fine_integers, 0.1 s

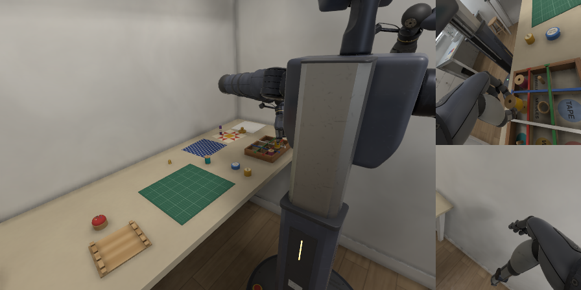R 500 -60 402, 0 0 -100, 99 15 0, 96, tips 15 -12 123, 21 106 124, 4 106 125, -13 107 122, -28 104 102. L 312 324 80, -1 -2 -100, 86 50 -2, 12, tips 15 -29 124, 16 -67 125, 7 -45 63, -10 -43 56, -22 -42 51. Base. Camera -635 -127 542, 66 62 -42, 66 -75 -6
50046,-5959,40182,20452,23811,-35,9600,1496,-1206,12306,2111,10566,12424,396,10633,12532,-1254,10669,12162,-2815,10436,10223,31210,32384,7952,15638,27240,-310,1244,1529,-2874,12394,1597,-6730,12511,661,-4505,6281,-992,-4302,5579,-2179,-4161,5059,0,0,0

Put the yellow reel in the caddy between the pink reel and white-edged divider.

50032,-5956,40185,20450,23812,-36,9600,1492,-1200,12307,2112,10562,12425,393,10631,12533,-1256,10666,12164,-2816,10434,10224,31215,32325,7377,15644,27238,-356,0,1612,-4160,12021,1691,-5543,12145,663,-4507,6272,-1005,-4328,5568,-2141,-4162,5052,5,0,1
